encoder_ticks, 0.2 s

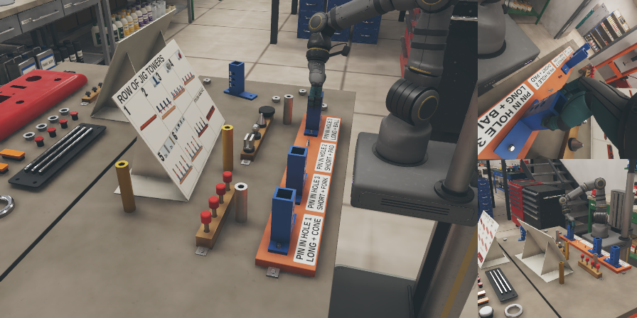R joints -43 -12 -68 124 21 76 -122, 309 -51 995, 1 -4 -100, -1 100 -4, 35, tips 13 11 105, 17 58 105, 3 59 105. Torso joints 531. Base. Camera 218 1090 1521, 23 -81 -54, -96 -27 0
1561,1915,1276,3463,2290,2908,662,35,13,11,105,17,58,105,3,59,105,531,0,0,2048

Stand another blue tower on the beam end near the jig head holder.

1556,1922,1272,3466,2294,2910,656,35,13,10,105,17,59,105,3,60,105,531,0,0,2048
